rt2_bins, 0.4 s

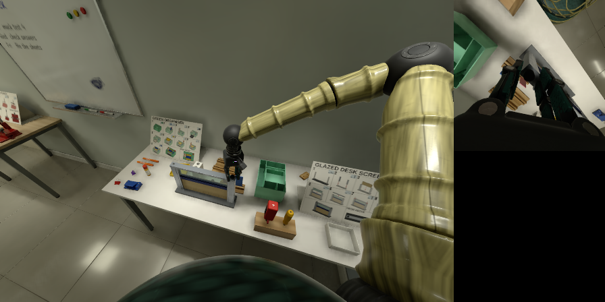R 597 -104 253, 0 1 -100, -9 100 1, 35. Base. Camera 134 -12 825, 74 -10 -66, -14 -99 0

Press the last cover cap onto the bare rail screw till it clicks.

0 129 128 139 128 128 128 175 128 128 128
